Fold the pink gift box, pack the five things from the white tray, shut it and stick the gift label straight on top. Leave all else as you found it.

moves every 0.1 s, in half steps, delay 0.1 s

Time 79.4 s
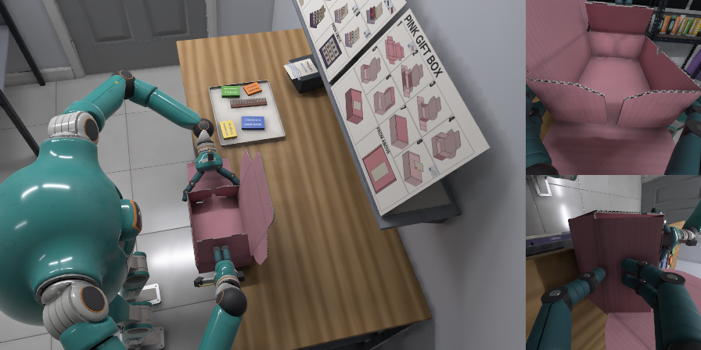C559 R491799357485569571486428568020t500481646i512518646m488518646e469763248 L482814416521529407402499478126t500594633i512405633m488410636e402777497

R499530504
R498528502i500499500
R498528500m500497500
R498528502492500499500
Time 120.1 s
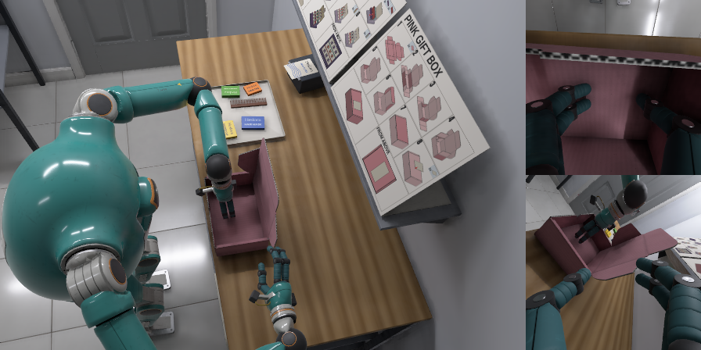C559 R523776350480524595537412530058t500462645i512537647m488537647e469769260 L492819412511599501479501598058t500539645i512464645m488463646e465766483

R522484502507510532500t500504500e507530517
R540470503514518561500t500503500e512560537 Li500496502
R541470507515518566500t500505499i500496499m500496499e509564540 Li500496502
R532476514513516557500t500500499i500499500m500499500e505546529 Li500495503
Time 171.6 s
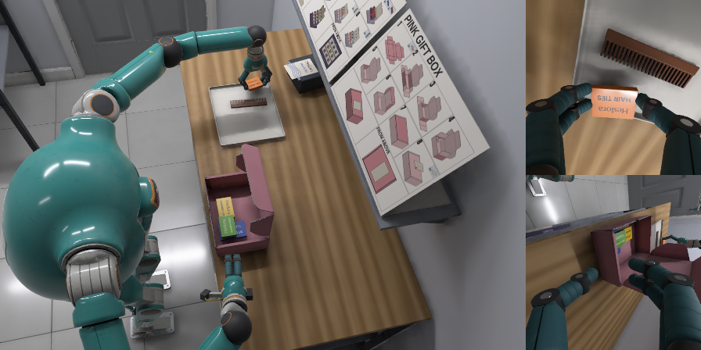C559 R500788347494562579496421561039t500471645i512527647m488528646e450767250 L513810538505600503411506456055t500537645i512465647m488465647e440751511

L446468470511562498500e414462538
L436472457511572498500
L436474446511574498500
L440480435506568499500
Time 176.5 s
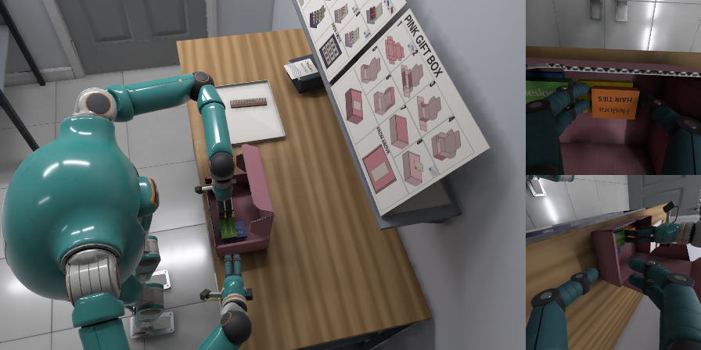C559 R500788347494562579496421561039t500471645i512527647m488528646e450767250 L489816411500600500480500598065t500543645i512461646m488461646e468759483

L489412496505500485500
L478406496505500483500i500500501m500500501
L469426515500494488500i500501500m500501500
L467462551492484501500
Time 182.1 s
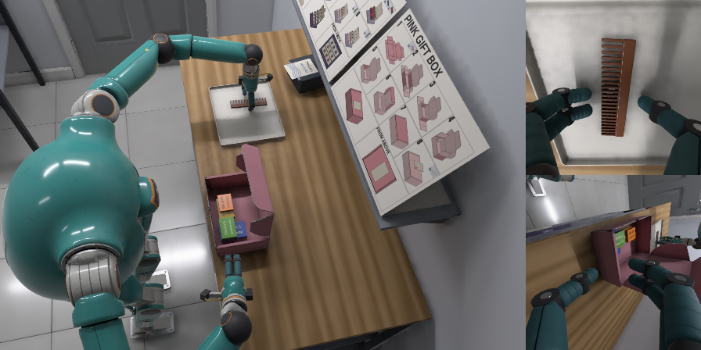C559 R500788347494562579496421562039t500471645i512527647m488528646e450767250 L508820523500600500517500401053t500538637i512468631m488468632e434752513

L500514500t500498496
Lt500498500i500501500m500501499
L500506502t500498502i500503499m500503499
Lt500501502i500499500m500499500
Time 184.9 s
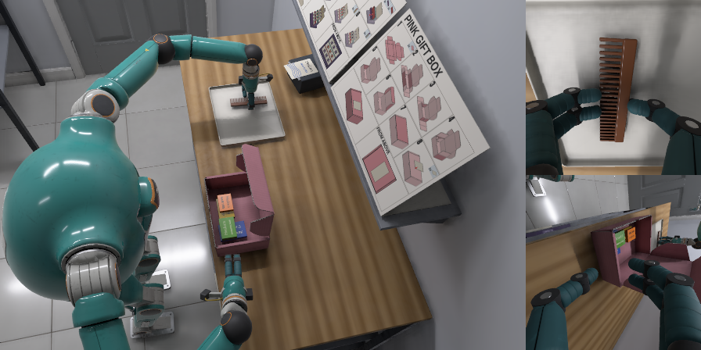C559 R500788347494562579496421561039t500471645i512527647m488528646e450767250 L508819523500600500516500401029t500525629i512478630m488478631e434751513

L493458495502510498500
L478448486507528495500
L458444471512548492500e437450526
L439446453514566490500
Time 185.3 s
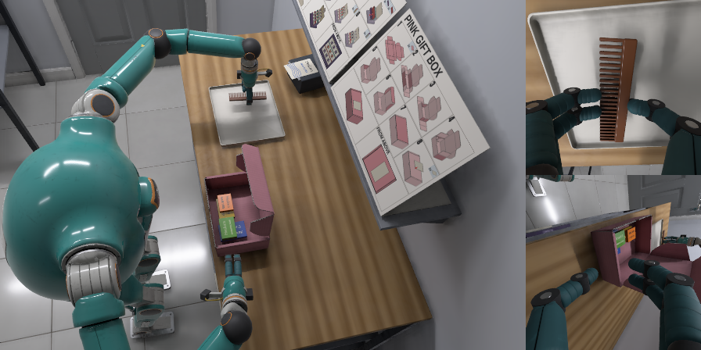C559 R500788347494562579496421561039t500471645i512527647m488528646e450767250 L506810522502600503507503400029t500525629i512478630m488478631e430747516

L433454440512572492500
L439468431505564497500
L448480422498554502500
L451484406493550503500
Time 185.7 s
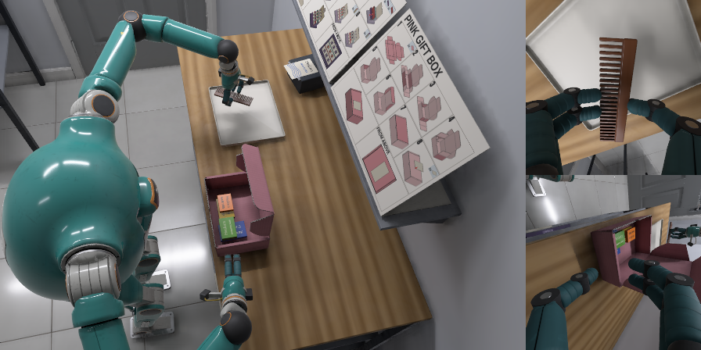C559 R499788347494562579496421561039t500471645i512527647m488528646e450767250 L492800509511599509459513410029t500525629i512478630m488478631e413735520

L452484390491548505500
L454486378489546506500
L457488371487544506500
L462490368487540506500e537514496
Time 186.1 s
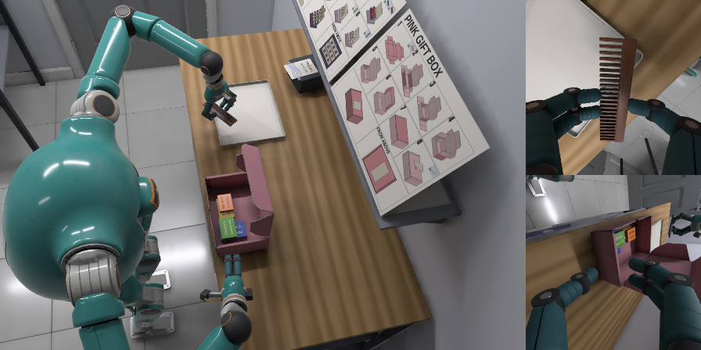C559 R500788347494562579496421561039t500471645i512527647m488528646e450767250 L481797486510600500429507430029t500525629i512478630m488478631e410732520

L468492367489538504500e556522493
L474494368489534504500
L481496373491530505500
L492496383493524503500
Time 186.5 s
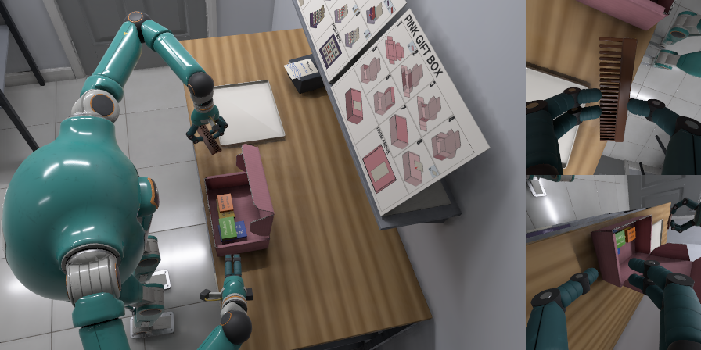C559 R500788347494562579496421562039t500471645i512527647m488528646e450767250 L474795456505599490411500454029t500525629i512478630m488478631e422737518

L501498391496518501500
L511502400500516498500
L520506406505514495500
L530508408507512493500
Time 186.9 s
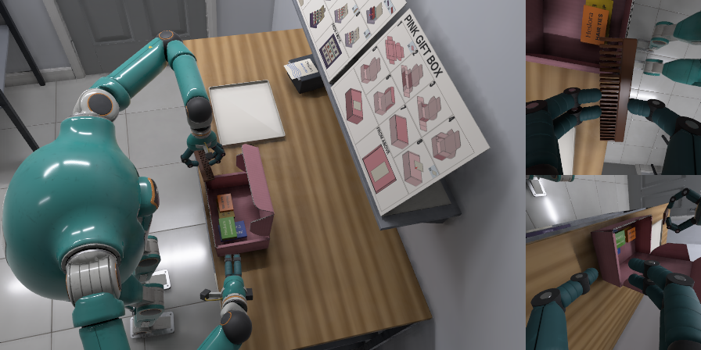C559 R500788347494562578496421562039t500471645i512527647m488528646e450767250 L473795432503599488405499468029t500525629i512478630m488478631e445746508

L540510411510510492500
L549512415512508490500
L556514420513508486500
L564516424515506484500
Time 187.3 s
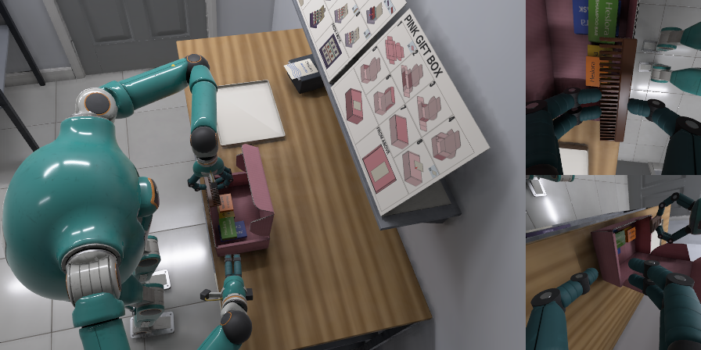C559 R500788347494562578496421562039t500471645i512527647m488528646e450767250 L482797412508600495403506476029t500525629i512478630m488478631e466749488

L558514437515502486500
L532508467
hold
hold
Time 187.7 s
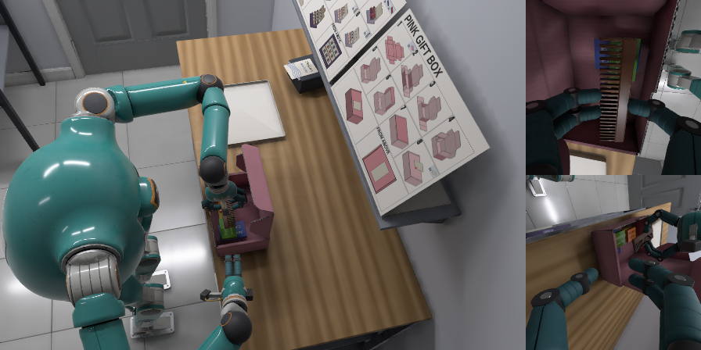C559 R500788346494562579496421562039t500471645i512527647m488528646e450767250 L493800399516599504403517480029t500525629i512478630m488478631e475749471

hold
hold
L512522502499502504500e498504502
L521544506499502508500
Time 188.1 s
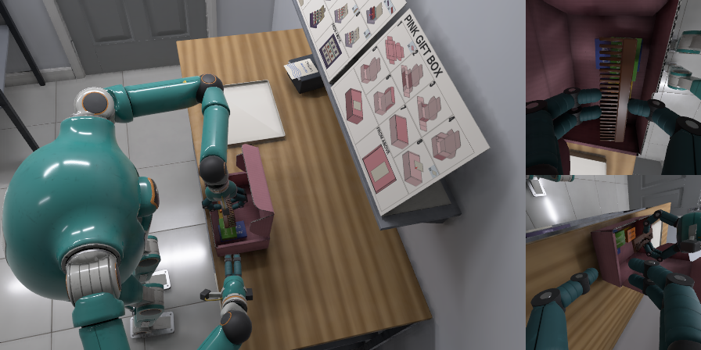C559 R500788347494562579496421562039t500471645i512527647m488528646e450767250 L493800400516599504404517480029t500525629i512478630m488478631e475749471

L519550505498500510500
L512548502496500511500
L506546501496500513500
L502542500498500512500
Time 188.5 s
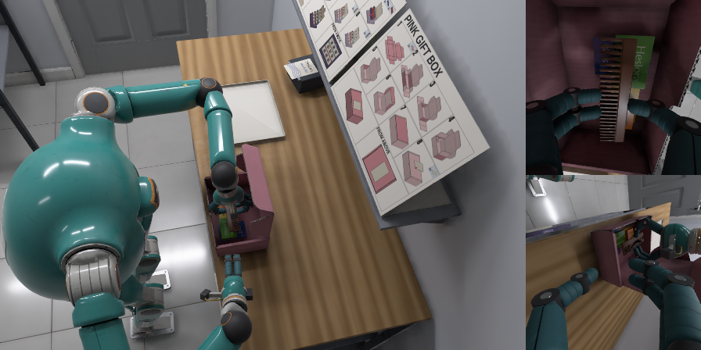C559 R500788347494562579496421562039t500471645i512527647m488528646e450767250 L497810401509600502402509480029t500525629i512478630m488478631e474754472

L502524500499500506500
L500508500
hold
L500502500500500500500
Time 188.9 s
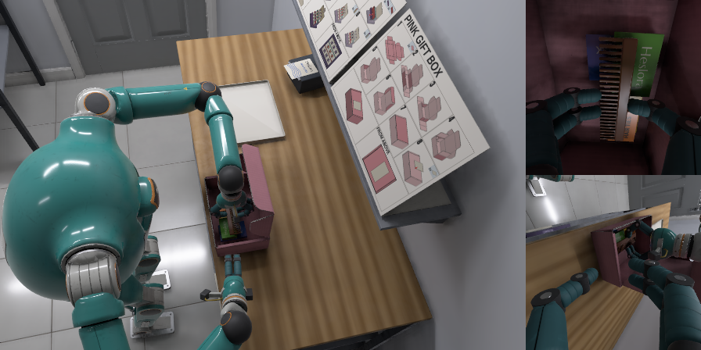C559 R500788347494562579496421562039t500471645i512527647m488528646e450767250 L497815401503600501402503480029t500525629i512478630m488478631e474758472

L502502500t500496499i500505498m500505498
L504502501t500499500i500502500m500502500
L506500501t500501500i500499500m500499500
L506500501t500502500i500497500m500497500
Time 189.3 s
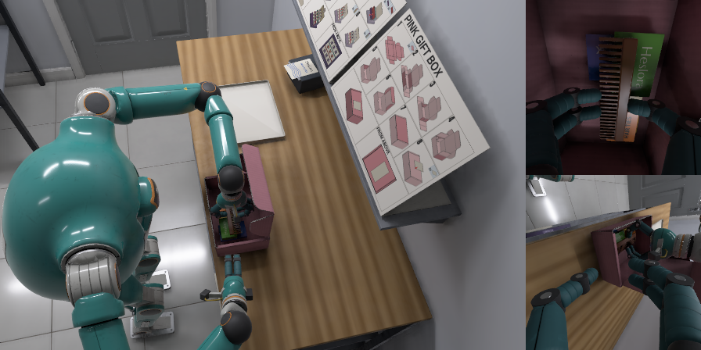C559 R500788347494562579496421562039t500471645i512527647m488528646e450767250 L497816401503600501402503480030t500525629i512478630m488478631e474758472

L504498501t500504500i500496500m500496500
L498484500501500496500t500505500i500495500m500495500
L492466499504500490500t500505500i500494500m500493500
L484440497505500485500i500495500m500495500
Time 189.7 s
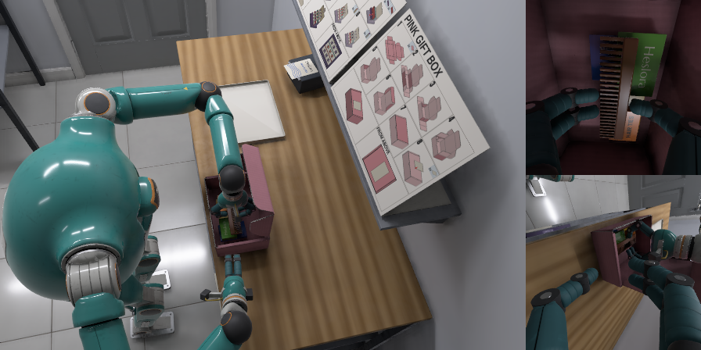C559 R500788347494562579496421561039t500471645i512527647m488528646e450767250 L498814401504600501402504480036t500528629i512475631m488475631e474757472

L474420496503500480500
L459426503494500487500t500500501
L442444516484500499500
L428456538470502509500e450496593
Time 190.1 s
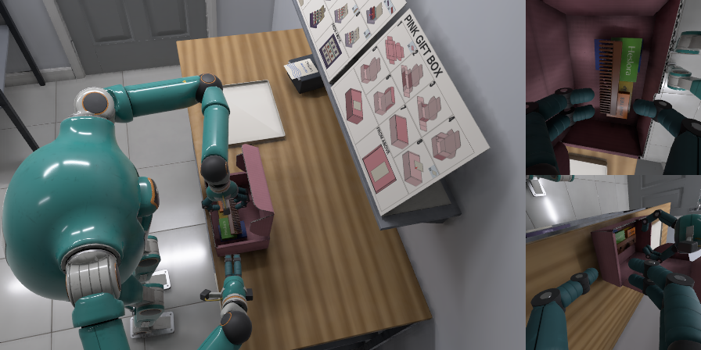C559 R500788347494562579496421561039t500471645i512527647m488528646e450767250 L492799400516599501403516480044t500532629i512470631m488470631e474749474

L423460560457504515500
L438466575455504515500
L461474583456504509500
L478480592455502500500
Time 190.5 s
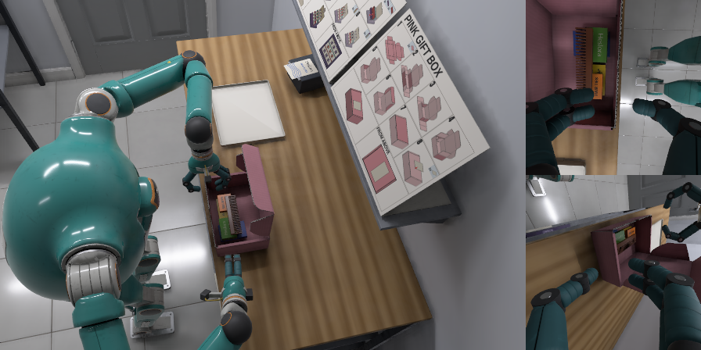C559 R500788347494562579496421561039t500471645i512527647m488528646e450767250 L477790412508596473402503480044t500531630i512470631m488470631e456750499

L487484601456500494500
L491484598459498493500
L497480591461496493500
L516474584460494497500
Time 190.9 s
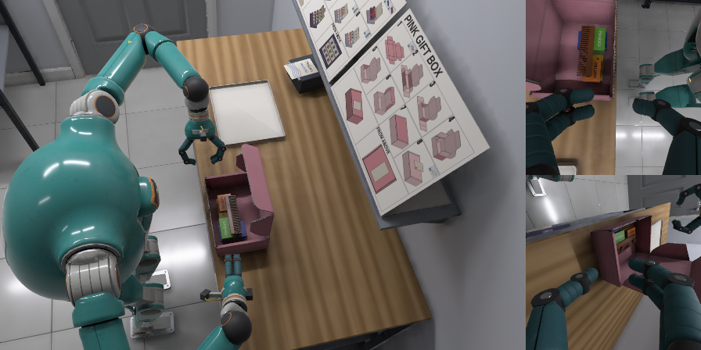C559 R500788347494562579496421561039t500471645i512527647m488528646e450767250 L473786432511582444402499480044t500531630i512470631m488470631e417746520

L539470580457492501500
L558468575454488506500e484524501
L568468566454486508500e510546500
L548478541470490507500e516538499
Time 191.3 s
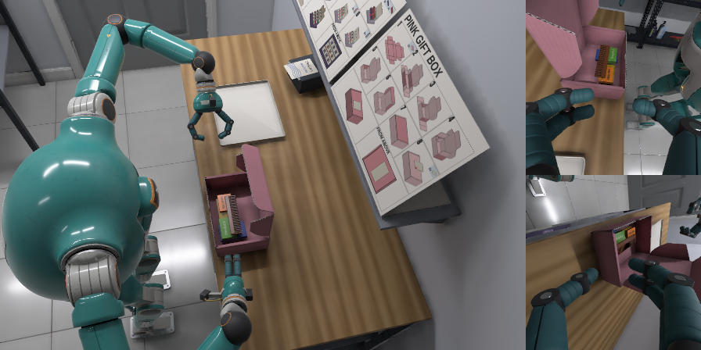C559 R500788347494562579496421561039t500471645i512527647m488528646e450767250 L481778449515560422404491474044t500531630i512470631m488470631e402743522

hold
hold
hold
hold
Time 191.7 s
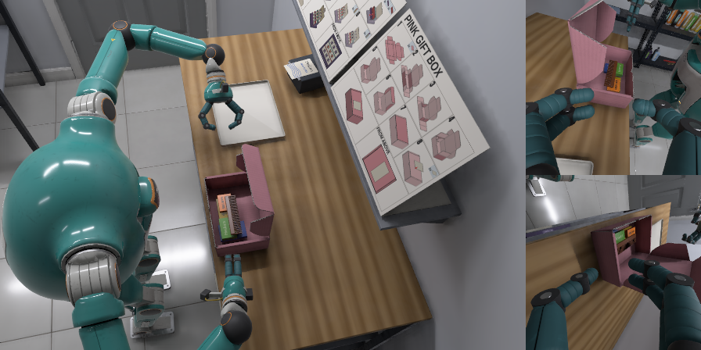C559 R500788347494562579496421561039t500471645i512527647m488528646e450767250 L487775454517550415405485472044t500531630i512470631m488470631e404748521

hold
Lt500501501i500499501m500498501
L500500500t500509509i500490509m500490509
Lt500525516i500474516m500474515
Lt500533515i500463514m500463514
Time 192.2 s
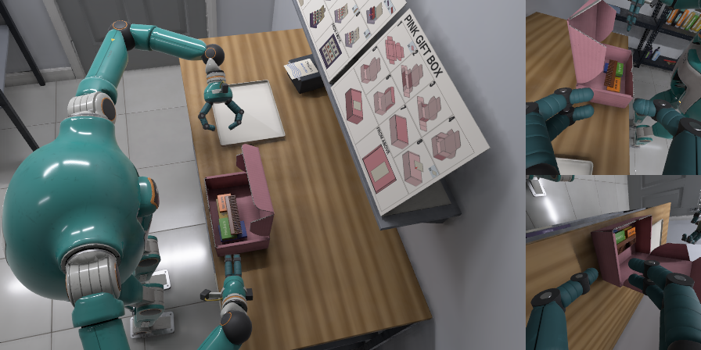C559 R500788347494562579496421562039t500471645i512527647m488528646e450767250 L487775454517550415405485472048t500533632i512468633m488467633e404747521

Lt500530508i500467507m500467507
Lt500519501m500481501
Lt500512498m500492499
Li500498500m500498500
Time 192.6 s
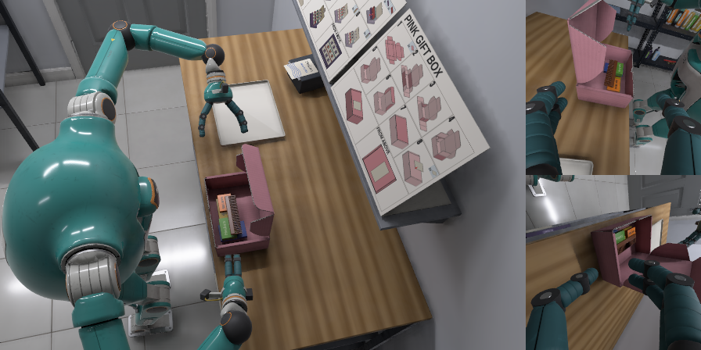C559 R500788347494562579496421562039t500471645i512527647m488528646e450767250 L487775454517550415405485472123t500569647i512428647m488428647e404747521

hold
B499501500
B495505500
B490512500
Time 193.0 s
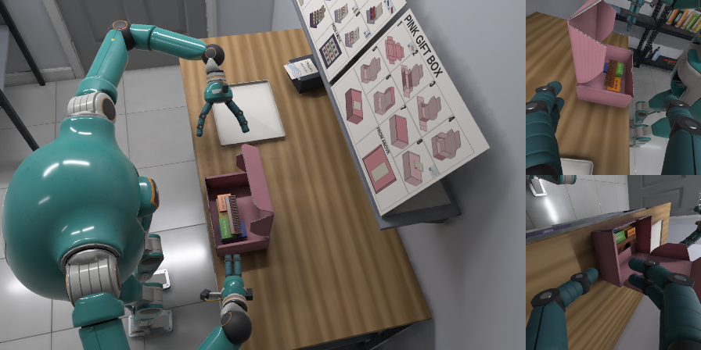C559 R500788347494562579496421561039t500471645i512527647m488528646e450767250 L487775454517550415405485472126t500575645i512426647m488426647e404747521

B484519499
B479524499
B475529499
B473532499
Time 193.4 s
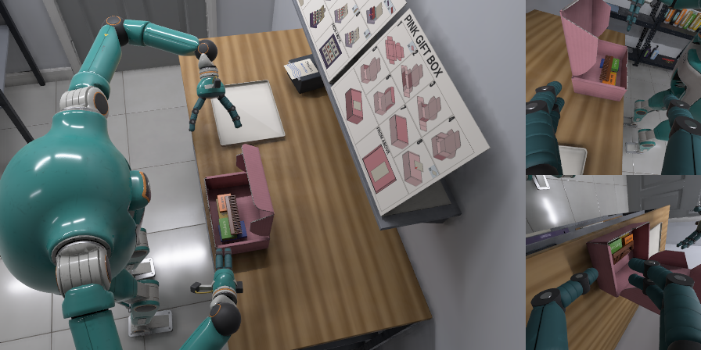C559 R492788352494562579496421561039t500471645i512527647m488528646e442767255 L479776460517550415405485472126t500575645i512426647m488426647e397747527

B472533499
B472533499
B472532499
B474530498
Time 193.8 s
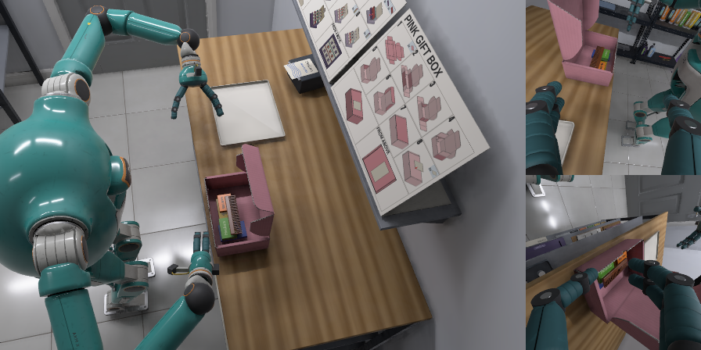C559 R476788364495562579496421562039t500471645i512527647m488528646e426767267 L464775471517550415405485472126t500575645i512426647m488426647e382747539

B478526499
B482521499
B487516499
B492509500
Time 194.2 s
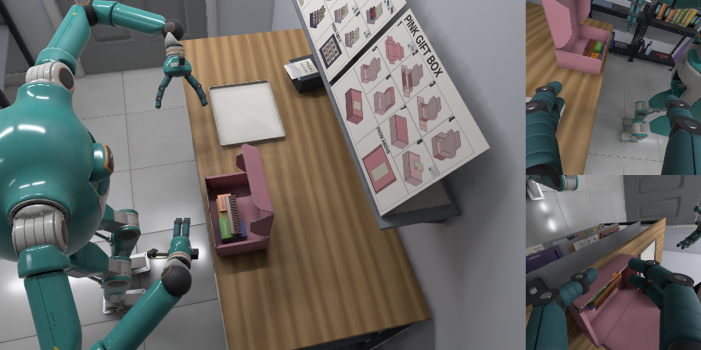C559 R463788373495562579496421562039t500471645i512527647m488528646e413767276 L452775481516550415405485473126t500575645i512426647m488426647e370747548

hold
hold
hold
hold
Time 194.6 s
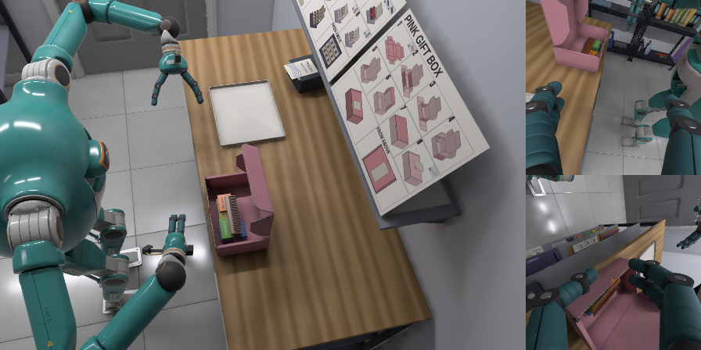C559 R461788374495562579496421562039t500471645i512527647m488528646e411767278 L449775482516550415405485473126t500575645i512426647m488426647e367747550

hold
hold
hold
Rt500498500i500502500m500502500 L556484504484486509500t500498501i500502500m500502500
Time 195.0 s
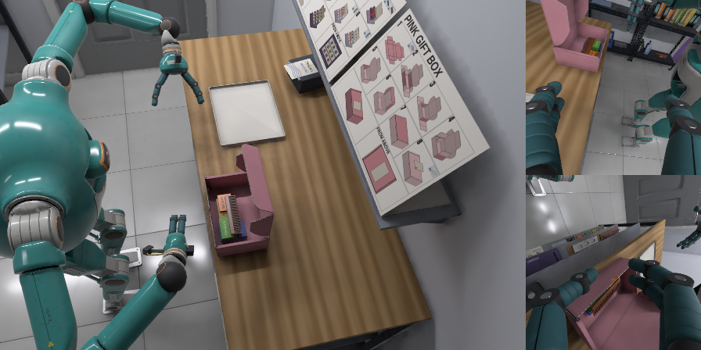C559 R461788374495562579496421562039t500471645i512527647m488528646e411767278 L449775482516550415405485473126t500575645i512426647m488426647e367747550

Rt500497500i500504500m500503500 L610468507468474521500t500489501i500510500m500510500
Rt500497500 L626466499463472524500t500487501i500512500m500511500
R509502497m500502500 L620468488466474522500t500489500i500511500m500511500
R539508484492496499500 L609468478468476521500t500493499i500510499m500510499
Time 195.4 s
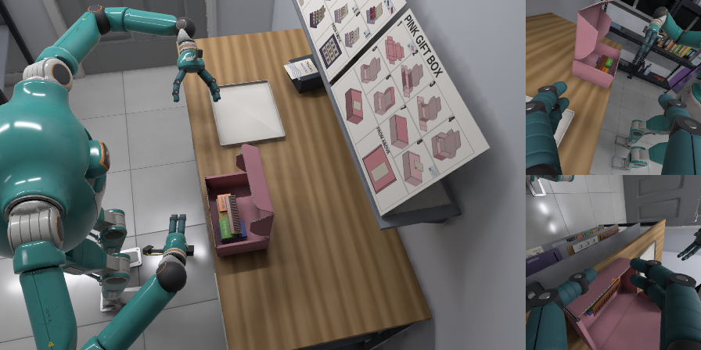C559 R461788374495562579496421562044t500469645i512530647m488530646e411767278 L468770483524536410413468464114t500566646i512435647m488435647e381757547

R576516472484492497500 L602472473470478519500t500494499i500511499m500510499e576536462
R595518470480490497500 L597476468475480516500t500495500i500511500m500511500
R597520468480490497500 L590480461477482514500t500494500i500512500m500512500
R595518468480490497500 L579480455482486513500t500493500i500513500m500513500
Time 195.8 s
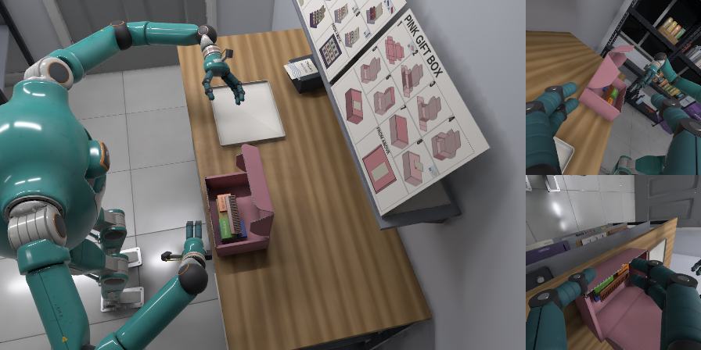C559 R475791370492569572492428569046t500468645i512531647m488531646e422765282 L491763477534520408425447460093t500558646i512448646m488447646e398764539

R595518470480490497500 L570484449484488511500t500492500i500512500m500512500
R595520470480490497500 L560486447488490510500t500491500i500512500m500512500
R588520473482492497500 L550492446490492508500t500491500i500511500m500512500
R554510483488496498500 L538492442493494505500t500491500i500505500m500505500
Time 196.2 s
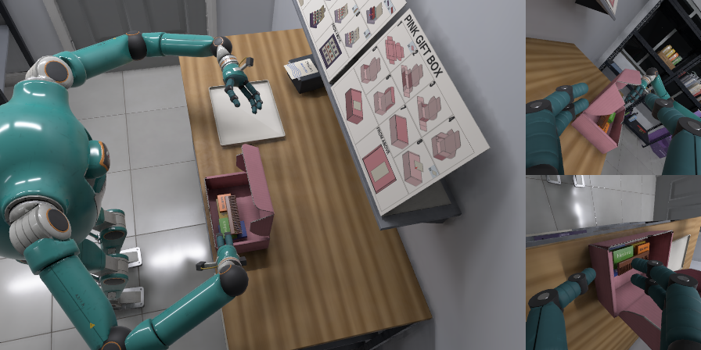C559 R496796362488579561484438577046t500468645i512531647m488531646e438765293 L507759466540512409434435462071t500549646i512461647m488461647e411766530

L529496438t500491500i500505500m500505500
R500500498498500498500 L523498427502502502500t500489500e536490468
L521502416503506505500t500498500e543486461
L519506404506512503500t500491498i500509498m500509498e549486450
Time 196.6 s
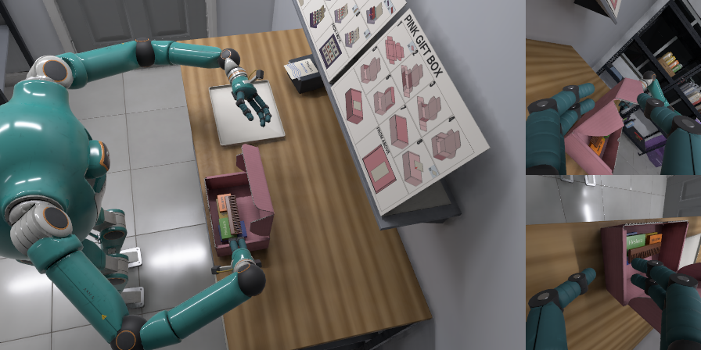C559 R503797360487582556482442580046t500468645i512531647m488531646e443764297 L514758452541511410436432463053t500538646i512468647m488468647e419765522

L515510401508514503500t500498500i500501500m500501500
L509504437506510501500t500491498i500505499m500505499
Lt500498501i500496501m500497501
L500500502
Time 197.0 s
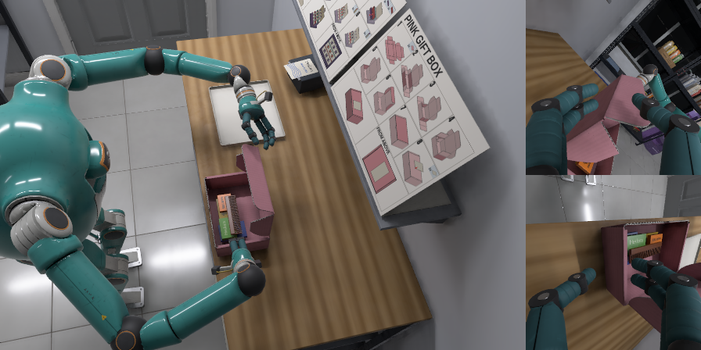C559 R503797360487582556482443580046t500468645i512531647m488531646e443764297 L517760433533516407435433466043t500532645i512473646m488472646e428763512

hold
Lt500501500m500498500
hold
L500500500
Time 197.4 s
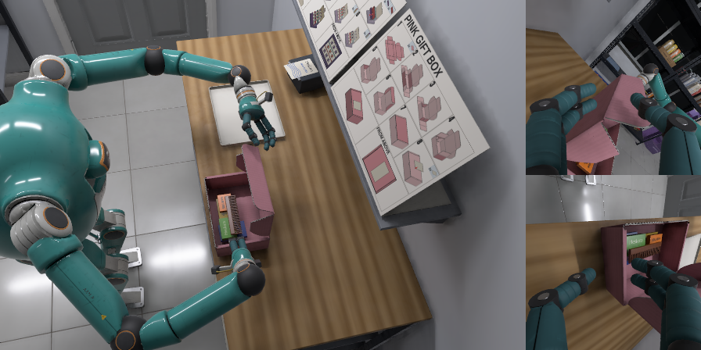C559 R503797360487582556482443580046t500468645i512531647m488531646e443764297 L517760433533516407434433466044t500531646i512470647m488470647e428763512

R500500498
hold
hold
hold
R504512511
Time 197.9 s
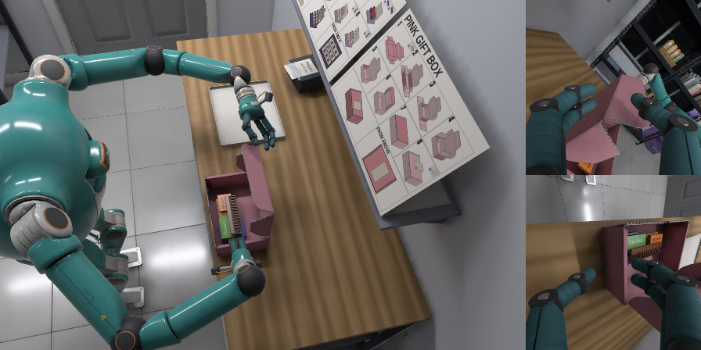C559 R503797360487582556482443580046t500468645i512531647m488531646e443764297 L517760433533516407434433465045t500532645i512470647m488470646e428763512

R506526521
R506530521 L499502496500502502500
R506528515 L498504489502504502500
R503526507500502500500 L495508481502506498500
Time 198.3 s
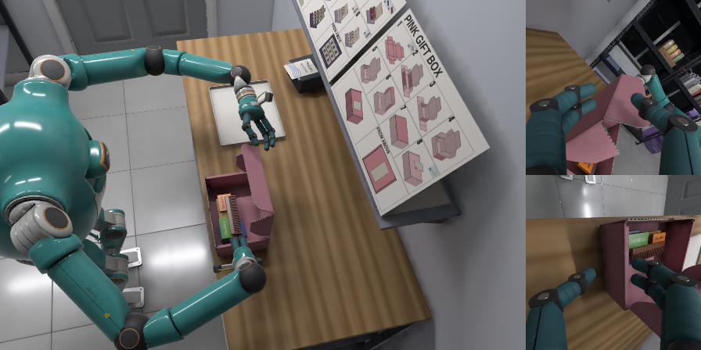C559 R504802363487582556482443580046t500468645i512531647m488531646e444767299 L517760433532516407435432466045t500532645i512470647m488470646e428763512

R500526502 L492510476503506496500
R500524500 L491514472505508495500
R500518500 L487514469507510493500
R500516500i500499500 L478516464515514486500
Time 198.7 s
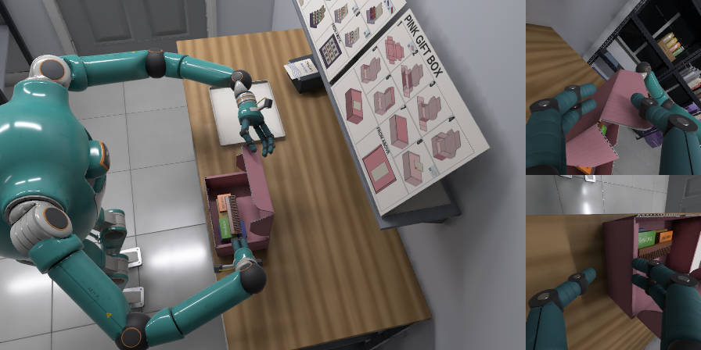C559 R504807364488582556482442580047t500468645i512532647m488532646e444769300 L515762428528518406431435467045t500532645i512470647m488470646e430763509

L467516456524518476500
R500514502i500497500 L452516447537522464500
Ri500496500m500496501 L441518439546524457500e507458507
Ri500495500 L442522437548524456500e510448504
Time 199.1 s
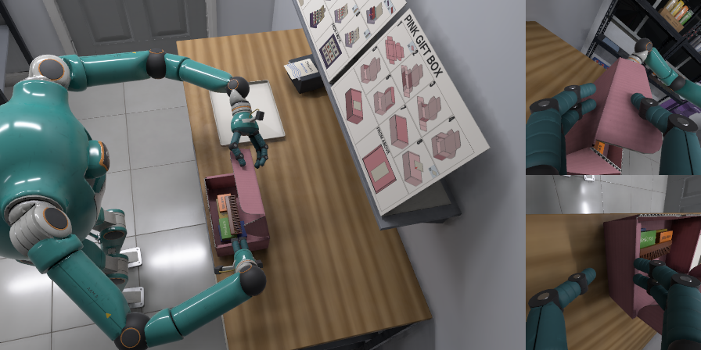C559 R504807364488581557482441579048t500468645i512534646m488534646e443769300 L508766418520531407417455467045t500532645i512470647m488470646e431761508

Rm500495501 L448526438546520457500
Ri500495500 L454534435546514457500
Ri500494500 L459538434546510457500
Rm500494500 L466540439542508457500
